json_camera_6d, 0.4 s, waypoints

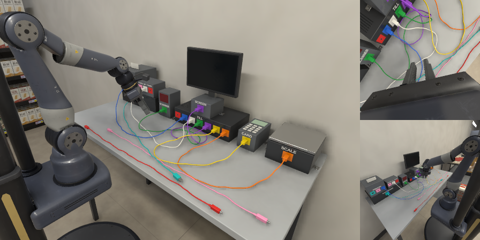R -150 -44 1002, 46 76 46, 16 44 -89, 22. Base. Camera 551, 0 -90 -44
{"arm": {"position": [-0.150, -0.044, 1.002], "rotation": [0.873, -0.482, -0.077, 0.162, 0.436, -0.886], "gripper": 0.022}, "base": [0.000, 0.000, 0.000]}

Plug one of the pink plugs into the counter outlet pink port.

{"arm": {"position": [-0.052, 0.022, 0.901], "rotation": [0.877, -0.400, -0.266, -0.071, 0.440, -0.895], "gripper": 0.022}, "base": [0.000, 0.000, 0.000]}
